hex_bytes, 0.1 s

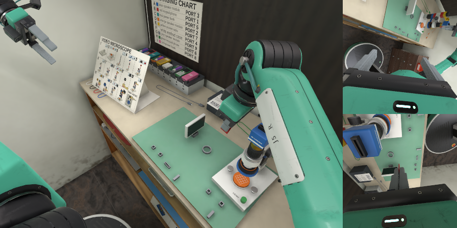R 137 358 336, -13 97 21, -75 4 -66, 1. L -384 244 552, 62 76 -22, 56 -62 -54, 110. Camera 651, -2 68 73, 100 3 0

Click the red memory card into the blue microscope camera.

8B076370E8027F6831FFF800800800800800800000
